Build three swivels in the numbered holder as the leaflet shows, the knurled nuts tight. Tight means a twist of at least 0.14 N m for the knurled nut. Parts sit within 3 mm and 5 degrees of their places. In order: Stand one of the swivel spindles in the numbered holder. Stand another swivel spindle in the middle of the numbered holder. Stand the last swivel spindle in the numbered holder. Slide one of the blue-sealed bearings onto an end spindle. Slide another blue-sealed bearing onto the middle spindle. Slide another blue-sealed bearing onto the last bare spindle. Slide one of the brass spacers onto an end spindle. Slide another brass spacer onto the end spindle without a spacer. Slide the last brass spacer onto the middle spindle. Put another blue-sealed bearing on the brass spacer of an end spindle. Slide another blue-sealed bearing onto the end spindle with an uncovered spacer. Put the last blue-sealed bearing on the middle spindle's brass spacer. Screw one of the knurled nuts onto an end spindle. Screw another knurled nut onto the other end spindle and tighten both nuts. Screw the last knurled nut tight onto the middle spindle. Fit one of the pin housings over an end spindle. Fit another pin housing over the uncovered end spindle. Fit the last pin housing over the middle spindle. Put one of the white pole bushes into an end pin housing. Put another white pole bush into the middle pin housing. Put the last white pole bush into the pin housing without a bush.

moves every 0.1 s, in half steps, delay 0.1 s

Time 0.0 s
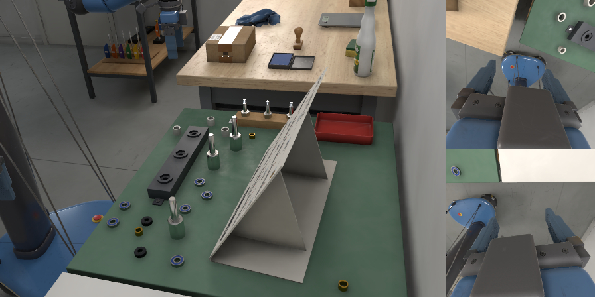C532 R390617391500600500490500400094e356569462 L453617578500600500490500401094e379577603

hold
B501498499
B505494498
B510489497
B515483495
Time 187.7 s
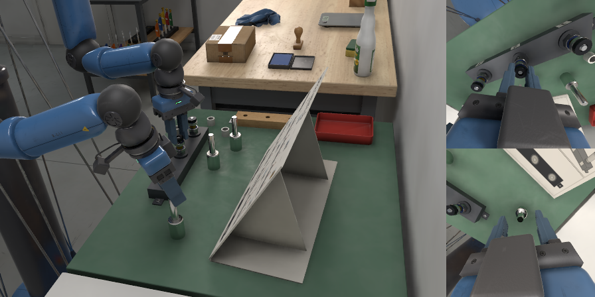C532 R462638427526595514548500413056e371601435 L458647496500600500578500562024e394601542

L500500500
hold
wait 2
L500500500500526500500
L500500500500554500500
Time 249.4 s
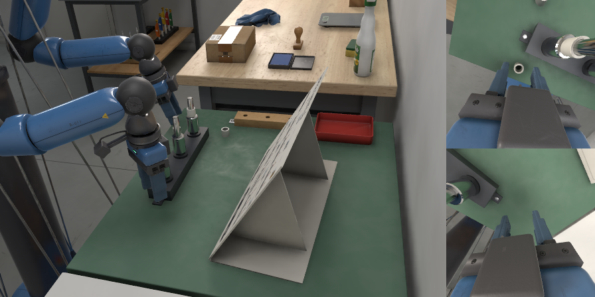C532 R449646440500600500557500418046e371601435 L452654537529596499496500400046e355591542

hold
hold
L500514500
L500528500
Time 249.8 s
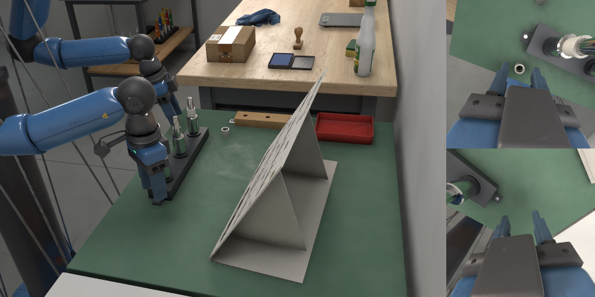C532 R449646440500600500557500418046e371601435 L452654537530595499495500400046e355591542

L500538500
L500542500500500500460
L500534500500500500460
L500520500500500500460
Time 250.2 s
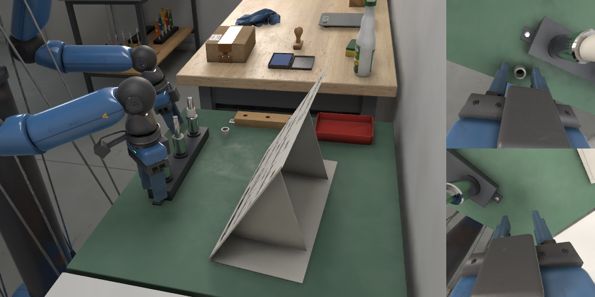C532 R449646440500600500557500418046e371601435 L452663537529596499495500400046e356592542

R500500500 L500508500
L500502500500500500461
L498500500
hold
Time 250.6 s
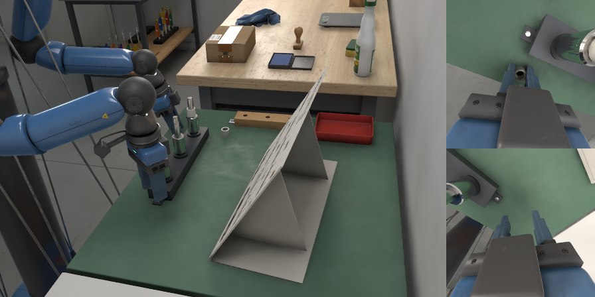C532 R449646440500600500557500418046e371601435 L452664537530596499495500400023e357592541

hold
L500500500
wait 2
L500484494
L503466486
L505446468
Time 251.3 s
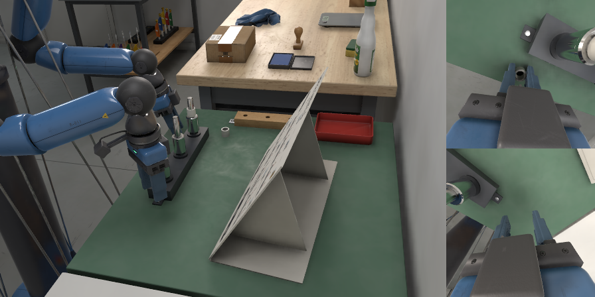C532 R449646440500600500557500418046e371601435 L452664537529596499495500400023e356592542

L508432448
L511428436498498500500
L513428431
L513426427
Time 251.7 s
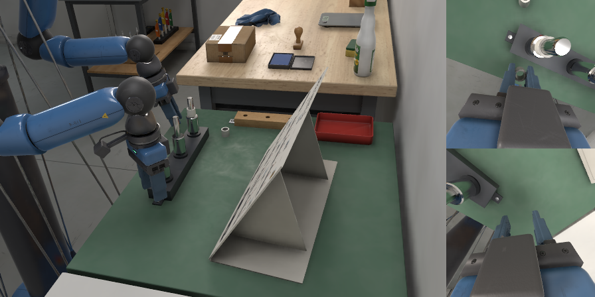C532 R449646440500600500557500418046e371601435 L454649526530595499496500400023e360593551

L513426425
L514430423
L514434423500498502500
L511446428
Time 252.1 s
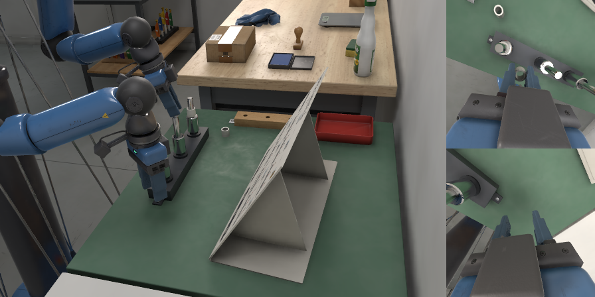C532 R449646440500600500557500418046e371601435 L456634510530595499497500400022e375597554

L511464438
L508488458500500500500
L503506476
L500508490
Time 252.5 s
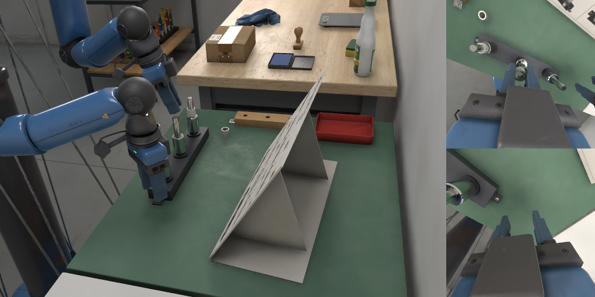C532 R449646440500600500557500418046e371601435 L459625498529596500498500400022e388601548

hold
L500500500
hold
hold
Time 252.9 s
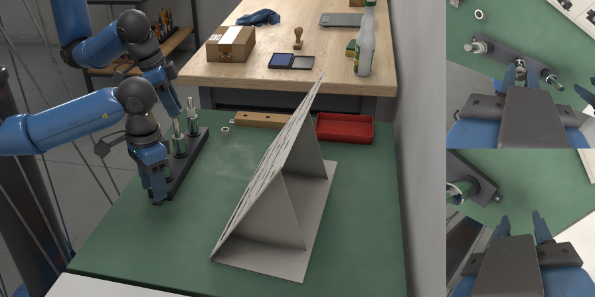C532 R449646440500600500557500418046e371601435 L459627496530596499498500400022e388601548

L502504500
L502508500
L500510500
L500510500
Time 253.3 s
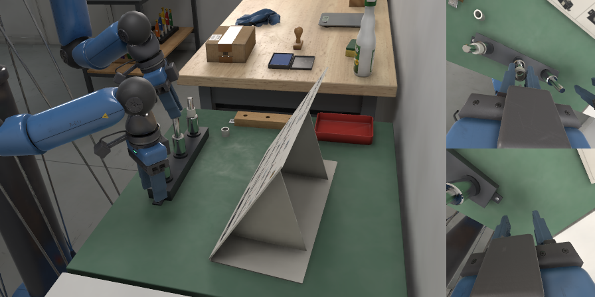C532 R449646440500600500557500418046e371601435 L459628496530596499498500400022e388601548

L500510500
L500510500
L500510500
L498510500
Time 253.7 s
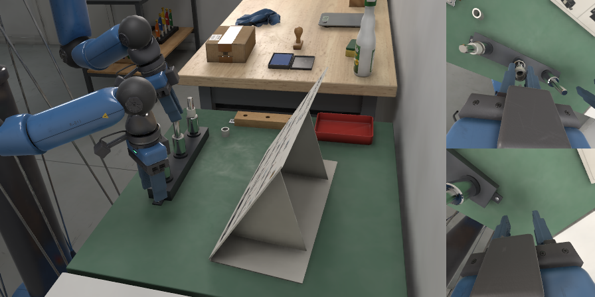C532 R449646440500600500557500418046e371601435 L459630496530596499498500400022e388600548

L498510500
L500510500
L500510500
L500510500
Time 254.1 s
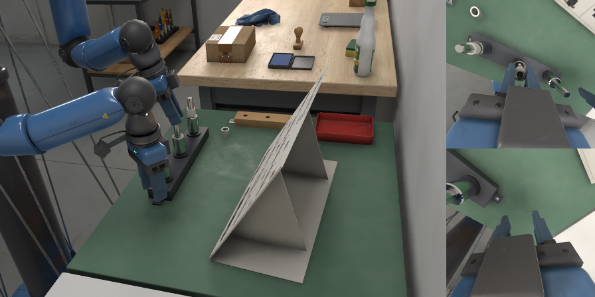C532 R449646440500600500557500418046e371601435 L459633496530596500497500400022e387600549

L500510500
L500510500
L500510500
L500508500
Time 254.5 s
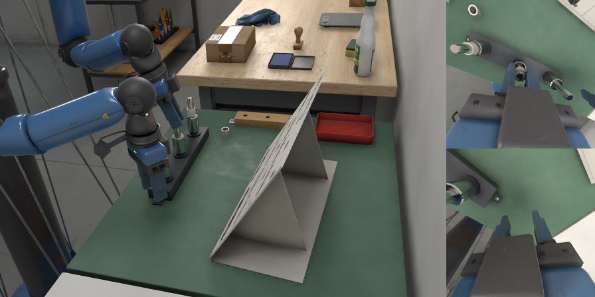C532 R449646440500600500557500418046e371601435 L459635496530596500498500400022e386600549

L500508500
L500510500
L498510500
L498510500
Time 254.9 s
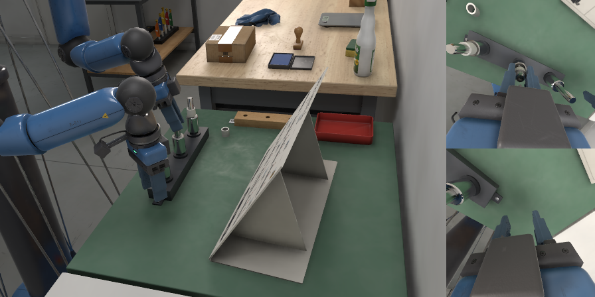C532 R449646440500600500557500418046e371601435 L459637496530596499498500400022e386600550

L500510500
L500510500
L500510500
L500510500500500500510
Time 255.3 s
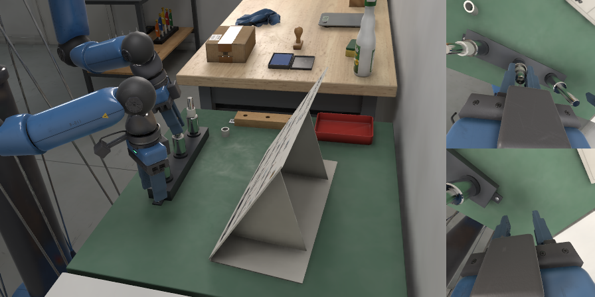C532 R449646440500600500557500418046e371601435 L459640496530596499498500400022e386600550

L500510500
L500508500
hold
L498502502
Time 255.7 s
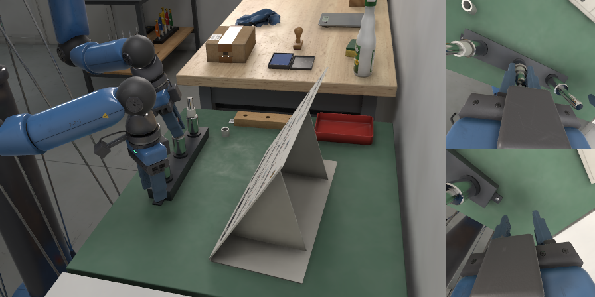C532 R449646440500600500557500418046e371601435 L459641495530596500498500400025e385600550

hold
L500500500
hold
hold
R498494492500500500510 L500484500500500500513
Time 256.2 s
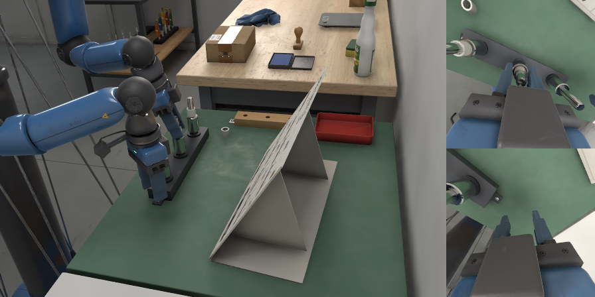C532 R449646440500600500557500418046e371601435 L459642496530596500498500400032e385600551

R495488480 L500466500
R490494461 L500450500
R488504449 L502442500
R490508454 L514456505500506500500
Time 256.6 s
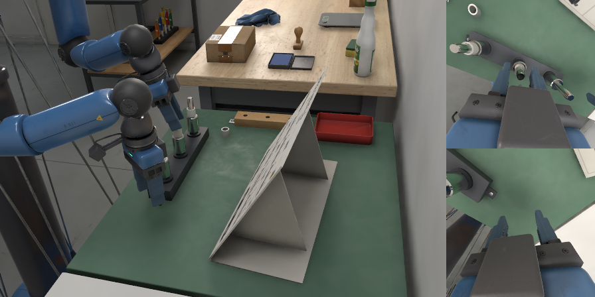C532 R448645434500600500557500418056e370601435 L459633496530596499497500400046e386600550

R491506468 L528478511500512500500
R495504484 L549504520500520500500
L567524527500526500500
L572536535500530500500
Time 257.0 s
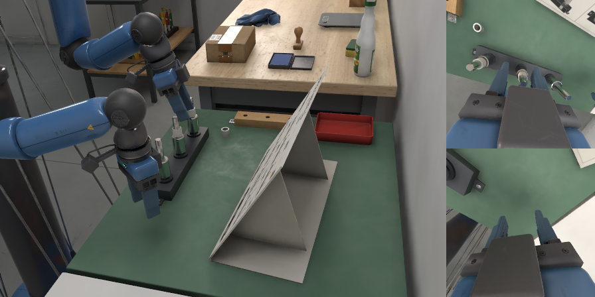C532 R446646428500600501557500418056e368601435 L465630498529596496488500401045e388601546

L572540543500532500500
L564544555500534498500
L553546566500534498500
L541544574500532498500
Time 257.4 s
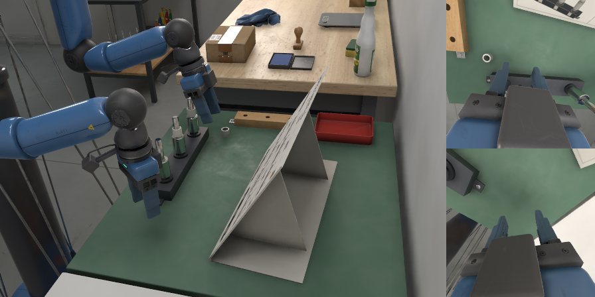C532 R446647428500600500557500418056e368601435 L482640509527596488462499408045e392601541

L529542577502532498500
L521542573502530498500
L515540559500524500500
L510532539500518500500
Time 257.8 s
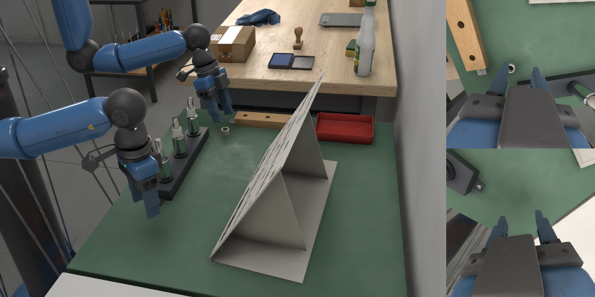C532 R446647428500600500557500418056e368601435 L488649525524595482441500419045e394601540

L503524522502512500500
L500512510
L500502502
hold
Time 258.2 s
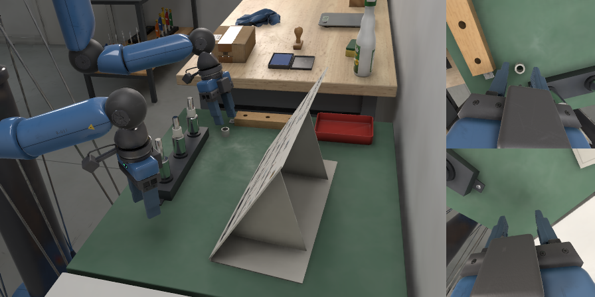C532 R446647428500600500557500418056e368601435 L489654530522596481435500424045e396601539

hold
L500514500
L500530498
L498540498
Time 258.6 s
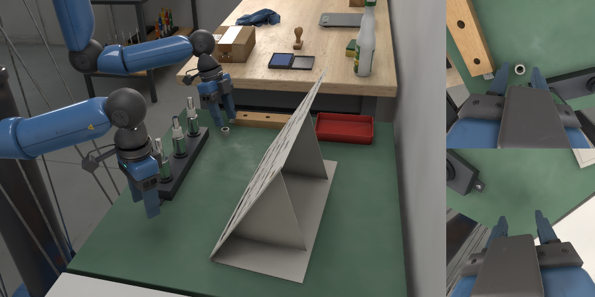C532 R446647428500600500557500418056e368601435 L489656530522596481436500424045e396601539

L498542500500500500460
L498534500500500500460
L500520500500500498460
L500508500
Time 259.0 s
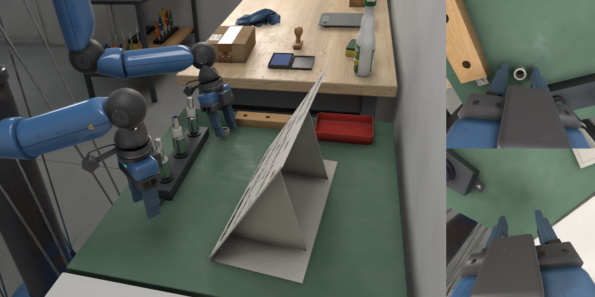C532 R446647428500600500557500418056e368601435 L489664529522596481435500424039e396601539

L500502500500500500468
hold
L500500500
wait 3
L498480498
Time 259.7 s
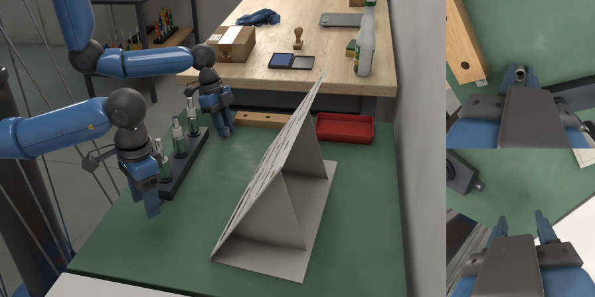C532 R446647428500600500557500418056e368601435 L489664529523595481435500424022e396601539

L498458494
L495438480
L490426463
L485428439
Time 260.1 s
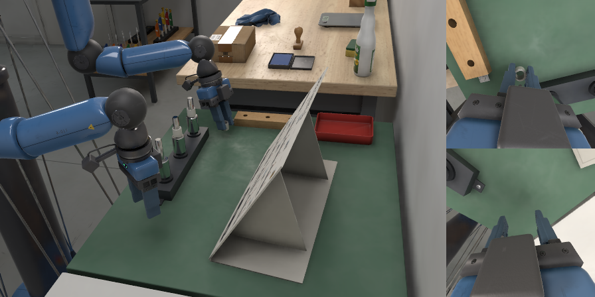C532 R446647428500600500557500418056e368601435 L488656527523595481436500424022e395601539

L480438419500502500500
L474450407
L470460403
L462464404498502502500
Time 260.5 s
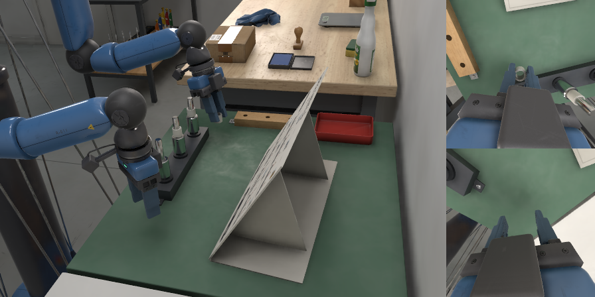C532 R446647428500600500557500418056e368601435 L484642511523596482435501424022e394601540

L454466406
L446466411
L438464415
L429466423
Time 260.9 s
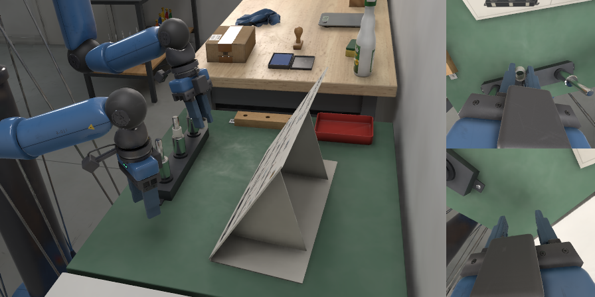C532 R446647428500600500557500418056e368601435 L476635493523596481435501424022e395601540

L425468429
L427474435
L437480443
L452492458
